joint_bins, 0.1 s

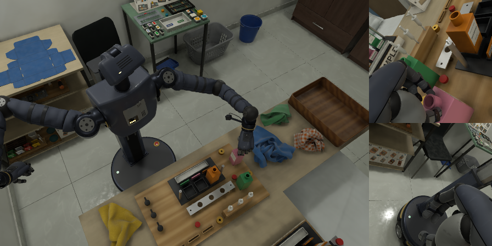R joints 59 141 -75 109 120 -113 -166, 30 -559 1020, 1 0 -100, -71 70 0, 20, tips 14 29 124, 23 65 125, 6 64 125, -10 40 66, -21 39 60. L joints 48 54 -29 93 82 -80 -27, 564 312 942, 0 1 -100, -65 76 1, 8, tips 15 -31 124, 16 -63 125, 6 -44 73, -10 -40 64, -21 -39 58. Torso joints 647. Base. Camera 787 -288 2056, -41 37 -83, 66 75 1

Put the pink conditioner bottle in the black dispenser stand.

128 128 128 128 128 128 128 53 128 128 128 128 128 128 128 128 128 128 128 128 128 128 128 134 126 128 125 132 122 123 0 128 126 127 128 130 126 128 128 127 128 128 127 128 128 128 128 128 128 128
